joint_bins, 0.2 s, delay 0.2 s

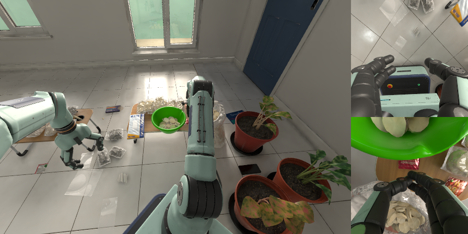R joints 48 49 -10 59 -23 67 -33, 466 -792 312, 0 0 -100, 80 -60 0, 0, tips 0 -4 176, 15 4 178, -15 5 177. L joints -59 44 -35 89 -14 75 96, 528 -70 551, 0 0 -100, 0 -100 0, 75, tips 0 50 177, 15 -48 178, -15 -48 178. Torso joints 7. Camera 23 -63 1098, 46 -55 -69, -77 -64 0

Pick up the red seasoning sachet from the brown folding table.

130 128 129 131 136 125 140 0 128 119 131 128 136 130 128 135 130 128 128 128 128 128 128 128 126 128 128 128 128 128 128 128 128 128 128
